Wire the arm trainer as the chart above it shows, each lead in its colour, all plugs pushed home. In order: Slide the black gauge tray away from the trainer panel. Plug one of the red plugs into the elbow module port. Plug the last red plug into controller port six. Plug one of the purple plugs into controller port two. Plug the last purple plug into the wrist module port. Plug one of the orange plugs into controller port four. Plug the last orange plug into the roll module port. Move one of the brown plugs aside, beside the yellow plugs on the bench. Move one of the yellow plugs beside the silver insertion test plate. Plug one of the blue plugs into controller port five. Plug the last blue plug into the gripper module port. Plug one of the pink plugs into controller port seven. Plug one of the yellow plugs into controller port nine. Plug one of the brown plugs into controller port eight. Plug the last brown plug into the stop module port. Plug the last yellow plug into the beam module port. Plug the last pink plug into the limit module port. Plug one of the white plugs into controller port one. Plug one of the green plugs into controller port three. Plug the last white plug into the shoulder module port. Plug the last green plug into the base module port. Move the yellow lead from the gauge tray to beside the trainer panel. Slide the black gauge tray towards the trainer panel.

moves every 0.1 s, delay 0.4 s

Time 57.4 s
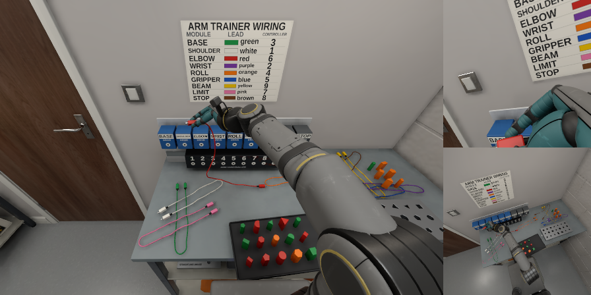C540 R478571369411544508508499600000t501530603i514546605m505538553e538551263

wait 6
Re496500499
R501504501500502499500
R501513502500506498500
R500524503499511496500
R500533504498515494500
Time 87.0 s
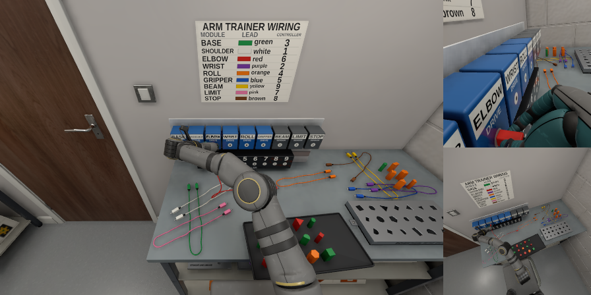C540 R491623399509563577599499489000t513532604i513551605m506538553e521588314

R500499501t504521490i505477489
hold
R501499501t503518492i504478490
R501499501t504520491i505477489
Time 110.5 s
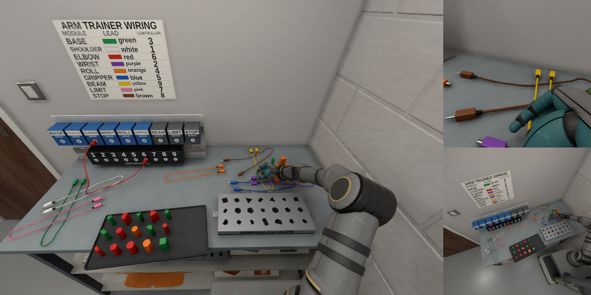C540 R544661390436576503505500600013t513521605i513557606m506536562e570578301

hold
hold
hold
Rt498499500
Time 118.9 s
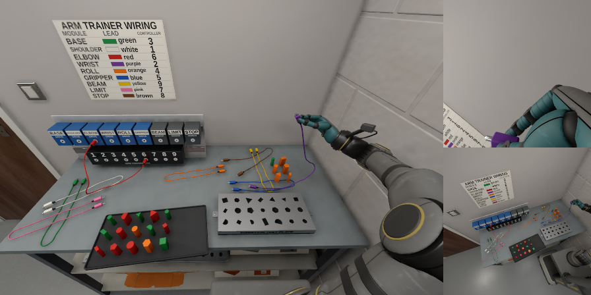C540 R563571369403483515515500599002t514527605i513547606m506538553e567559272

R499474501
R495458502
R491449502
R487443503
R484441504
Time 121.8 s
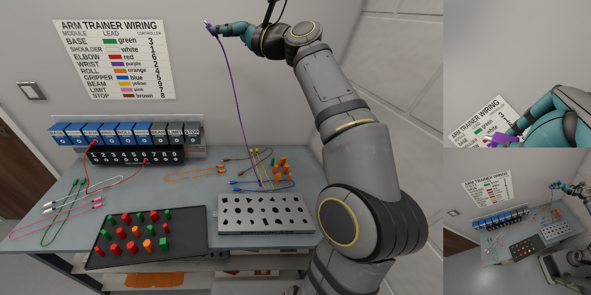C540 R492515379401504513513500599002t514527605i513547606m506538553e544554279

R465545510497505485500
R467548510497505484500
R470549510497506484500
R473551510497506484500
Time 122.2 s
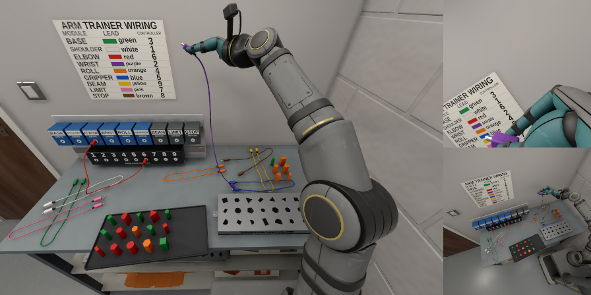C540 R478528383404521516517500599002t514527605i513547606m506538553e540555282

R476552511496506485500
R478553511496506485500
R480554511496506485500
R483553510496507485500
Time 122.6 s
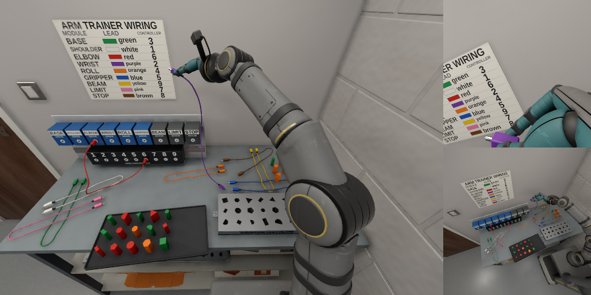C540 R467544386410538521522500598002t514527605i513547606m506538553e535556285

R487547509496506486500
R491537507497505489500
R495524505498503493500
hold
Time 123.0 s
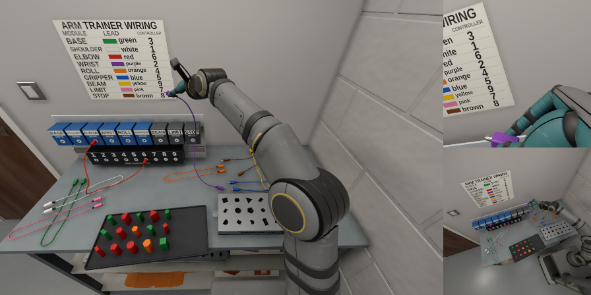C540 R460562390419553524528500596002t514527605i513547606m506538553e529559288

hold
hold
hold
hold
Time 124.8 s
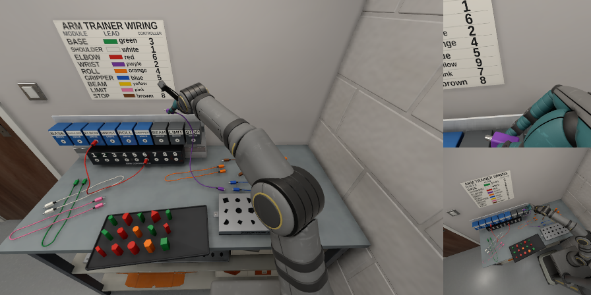C540 R457574392427563526534500594002t514527605i513547606m506538553e525561290

B502559501
B502565500
B502570500
B501573501
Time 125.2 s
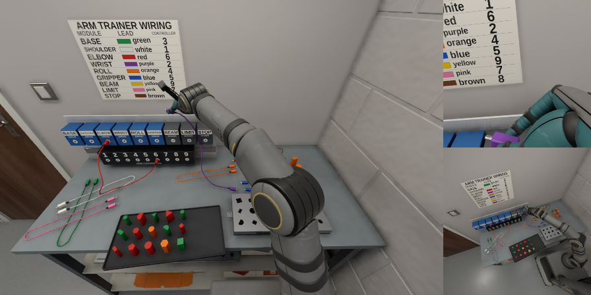C540 R457574392427564526534500594002t514527605i513547606m506538553e525560290

B501575501
B502575501
B502575501
B502573501
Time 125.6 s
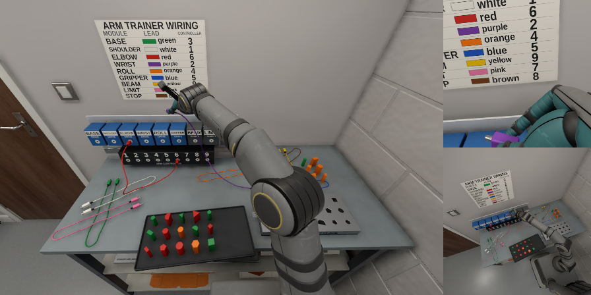C540 R457575392427564526534500594002t514527605i513547606m506538553e525560289

B502569500
B502564500
B501559500
B501552501
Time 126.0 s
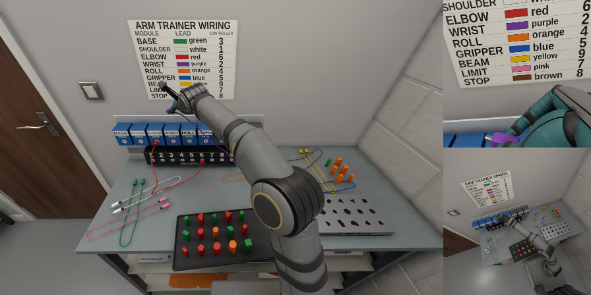C540 R457575392428564526534500594002t514527605i513547606m506538553e526560289

B501544501
B501536500
B501527500
B500517500
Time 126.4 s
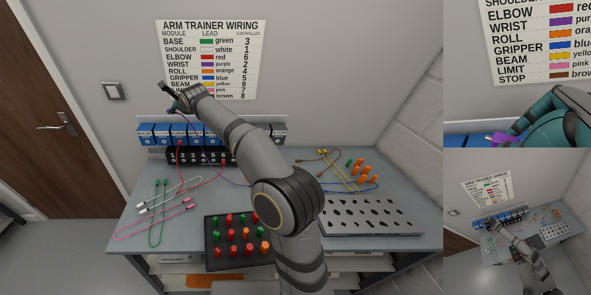C540 R457574392428564526534500594002t514527605i513547606m506538553e526560290

hold
hold
hold
hold
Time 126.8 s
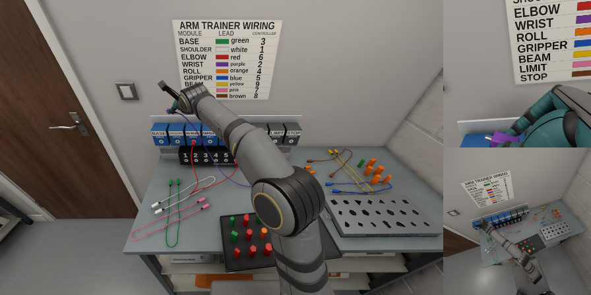C540 R457575392428564526534500594002t514527605i513547606m506538553e526560289

R499500500
hold
hold
hold
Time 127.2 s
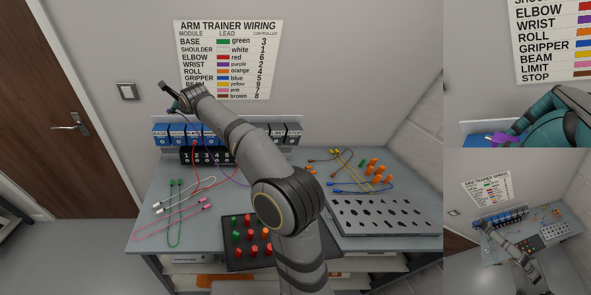C540 R457574392427564526534500594002t514527605i513547606m506538553e525560289

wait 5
R502500500
R503500500 B500502500
R506499500 B500504500
R507499500 B500506500
R509500501 B500507500
R512500501 B500509500
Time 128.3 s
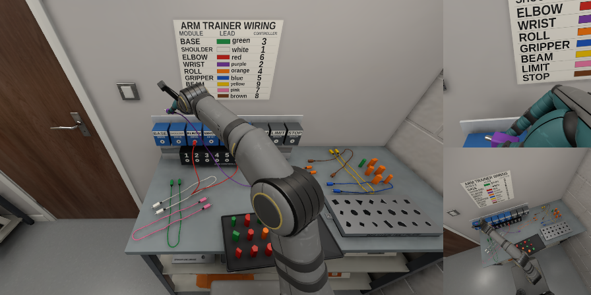C540 R457575392427564526534500594002t514527605i513547606m506538553e525560289

R513500501 B500510500
R515499500 B500512500
R517499500 B500513501
R518499500 B500515501
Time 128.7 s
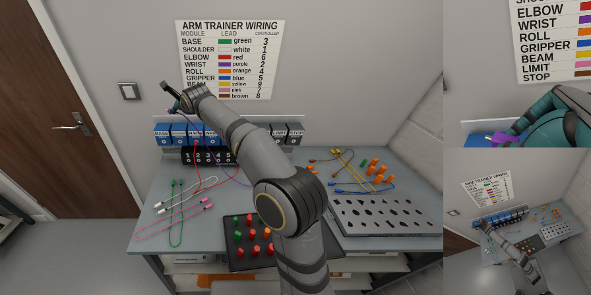C540 R459575392427564526534500594002t514527605i513547606m506538553e526560289

R519500500 B500515500
R520500500 B500516500
R522500501 B500517500
R522499501 B501518501
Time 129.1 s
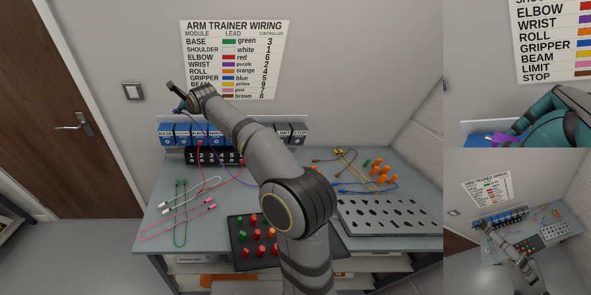C540 R464575392427564526534500594002t514527605i513547606m506538553e529558287

R522500501 B501518501
R523499501 B500517500
R524499500 B500517500
R523499499 B500517500
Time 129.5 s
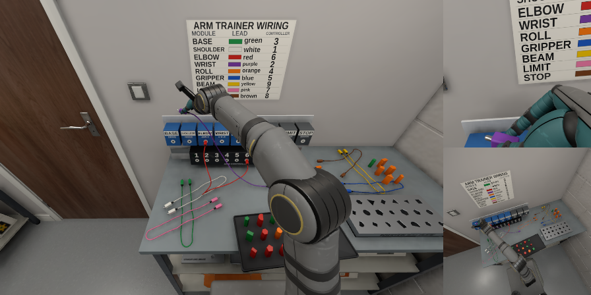C540 R469575392427564526534500594002t514527605i513547606m506538553e531557285

R522500500 B500518501
R521500501 B500517500
R520500500 B500516500
R520499501 B500514500
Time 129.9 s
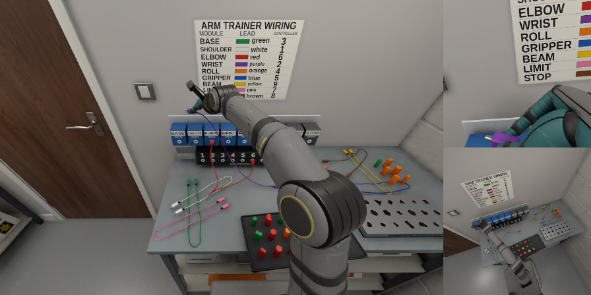C540 R477574392427564526534499594002t514527605i513547606m506538553e534556283

R519499500 B500514501
R517499500 B500513501
R515500500 B500511500
R513500501 B500509500
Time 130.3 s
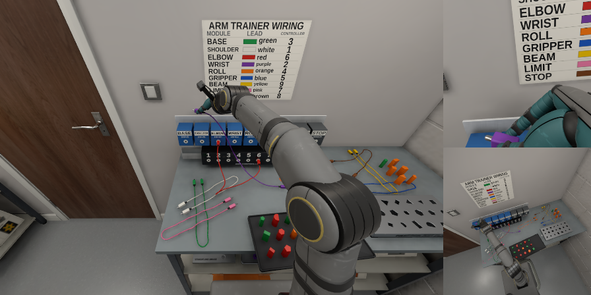C540 R484575392427564526534500594002t514527605i513547606m506538553e536555281

R513500501 B500508500
R510500501 B500507500
R507500500 B500505500
hold
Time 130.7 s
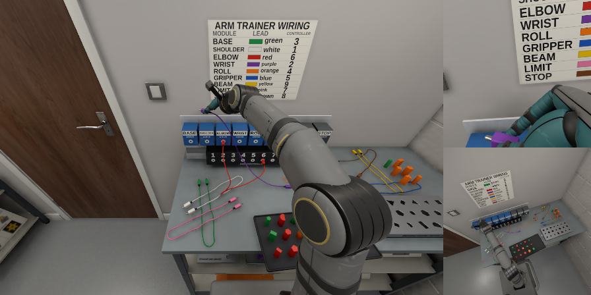C540 R488574392428564526534499594002t514527605i513547606m506538553e538554280

R503499500
hold
hold
hold
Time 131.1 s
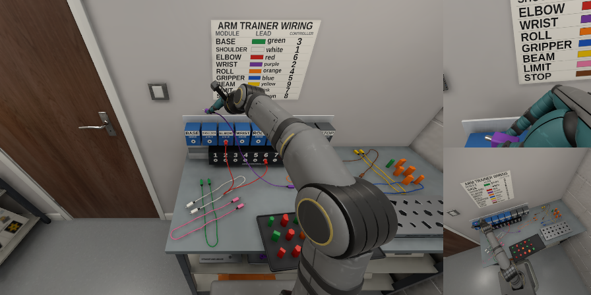C540 R492575392428564526534500594002t514527605i513547606m506538553e539554279

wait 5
R498511497500501500500
R495523493500502500500t502519494i504481492
R491536487499507499500
R489542482499512498500t502518494i504482493
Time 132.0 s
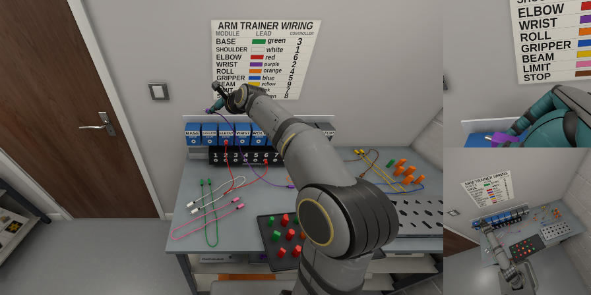C540 R492574392428564526534500594002t514527605i513547606m506538553e539554279

R488542480498516498500
R489539480498518498500
R490535482498519498500
R492533486499520498500
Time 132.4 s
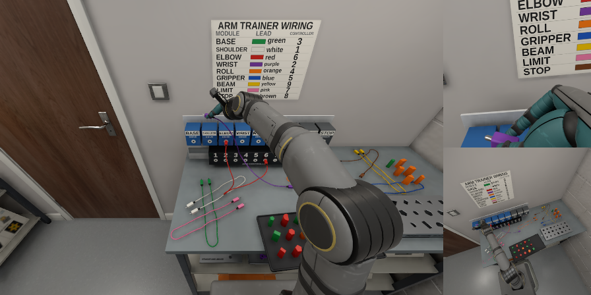C540 R490580390428564528536500593003t514527605i513547606m506538553e538553277

R494532489499521498500t501517494
R496534493499521498500
R498537496499521498500
R498540498499521498500
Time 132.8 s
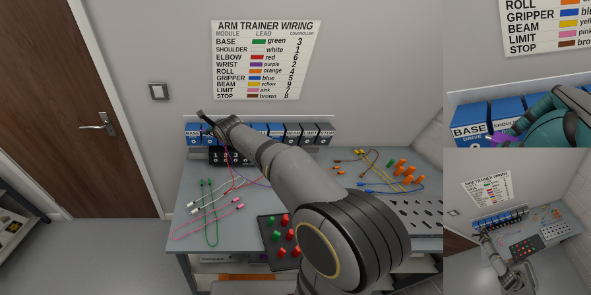C540 R487594384436566539553501585003t515527605i513547606m506538553e535552272

R499542499499521498500
R499543499499521499500
R499544499499520499500
R499544500498520499500
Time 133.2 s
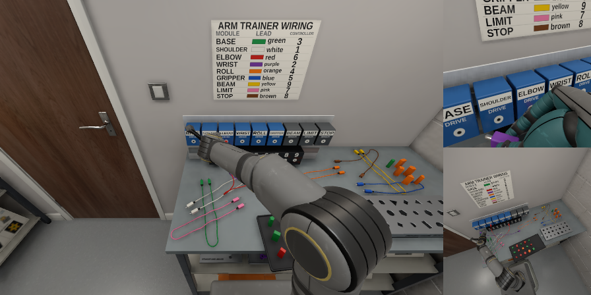C540 R485605382448569551571501571002t515527605i513547606m506538553e531553273

R499542500498520499500
R500541501498521499500
R502538502498521499500e471524522
R505536506498520499500e466526516
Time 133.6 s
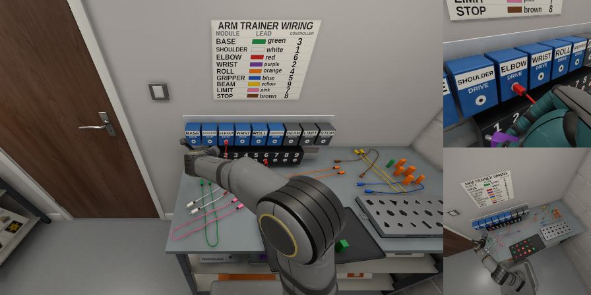C540 R485620381462570561585500552002t515527605i513547606m506538553e525556281

R510533511498520499500e467528515
R516530516498520500500e473530517
R524529521498520500500
R531527524498519500500
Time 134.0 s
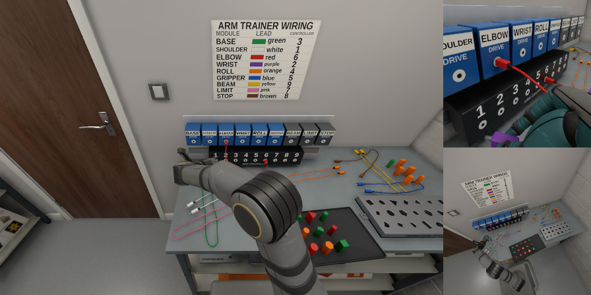C540 R485633382478572566595500531002t515527605i513547606m506538553e516563289

R539524525499517500500
R543519524499514500500t499517494i503483493
R538513525500509500500
R527507524500505500500
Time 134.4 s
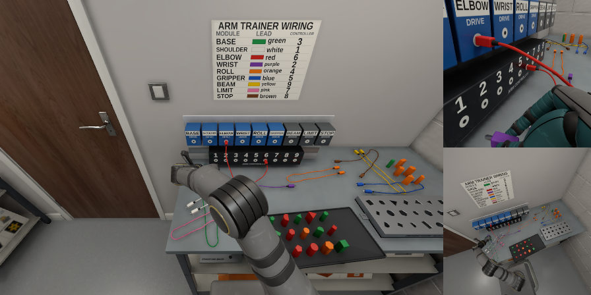C540 R491645387496574567600500506002t515527605i513547606m506538553e506575297

R514503518
Rt504517495i500483493
hold
hold
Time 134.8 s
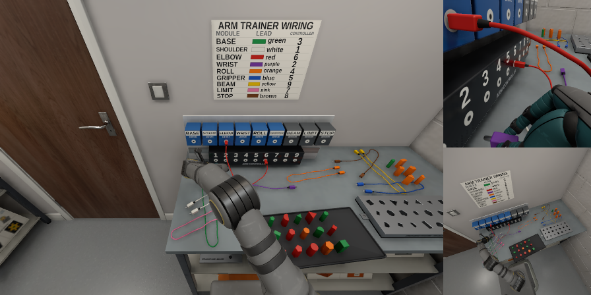C540 R504652395506574566600500491002t513527605i517547607m506538553e507582304

hold
hold
hold
hold
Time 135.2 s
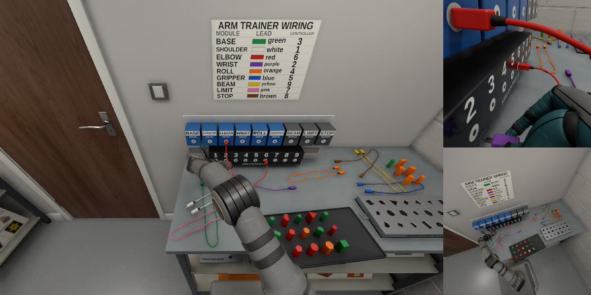C540 R506652399507574567599500490003t514527605i513547606m506538553e508584305

hold
R501499503499499500500
R501499505498498501500
R501499507497497501500
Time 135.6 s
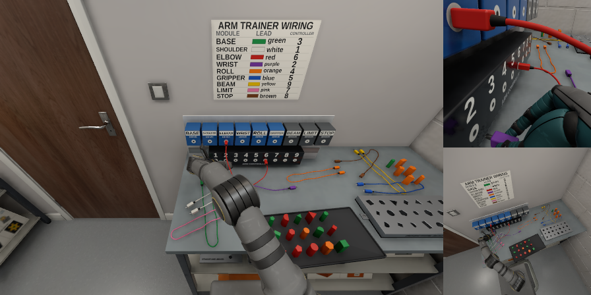C540 R506652399507574567600500490003t515527606i513547606m506538553e508584305

R501499507496497501500
R501499505
R501499503
hold
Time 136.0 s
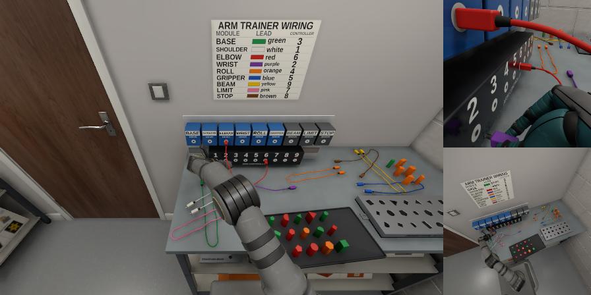C540 R506652400505575565600500492003t515527606i513547606m506538553e509584306

hold
hold
R501498500
R501497501
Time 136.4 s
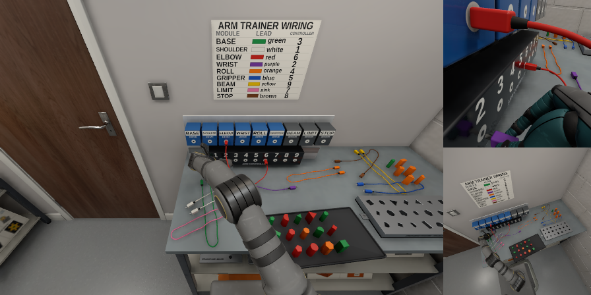C540 R506652401504577563600500493003t515527606i513547606m506538553e509585307

R501497502
R501498504t500517494
R501500505
R501500505
R501500504
hold
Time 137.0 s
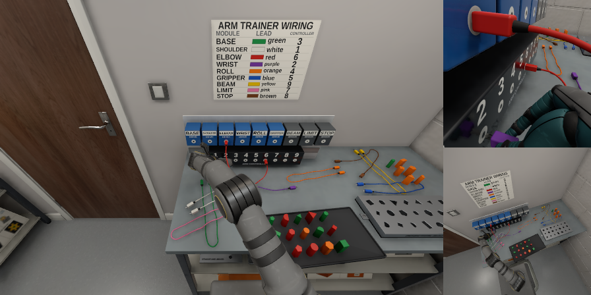C540 R506651401504577563600500493003t515527606i513547606m506538553e509585307

hold
hold
R501501502t501523491i505477490
R502502502t501527489i505474487
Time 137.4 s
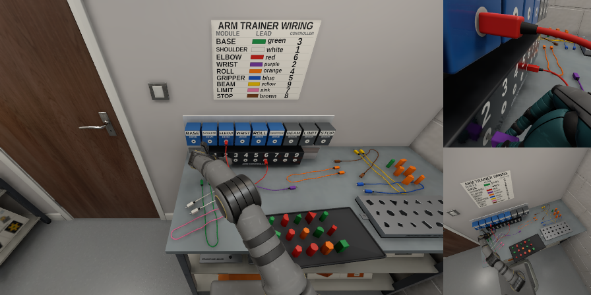C540 R506651403504577563600500493003t515527605i513547606m506538553e509586308

R502502504t502527488i506473486
R501501505
R500501507
R500501508
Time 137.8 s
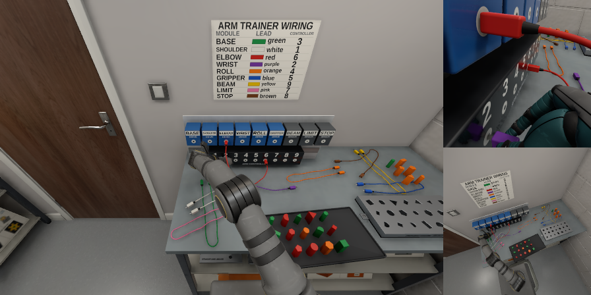C540 R506651403504577563600500493002t514528605i513547606m506538553e509586308

R500501508
R500501509
R500502509
R500502509
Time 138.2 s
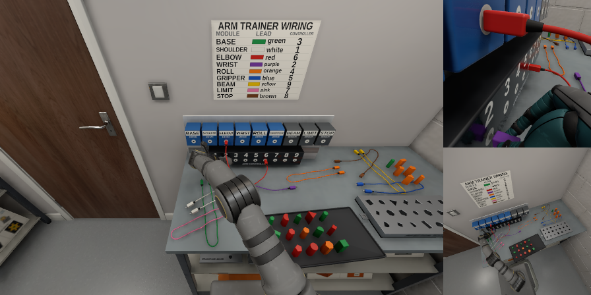C540 R506652404504577563600500493002t514528605i513547606m506538553e509587309

R500502509t504524490
hold
hold
hold
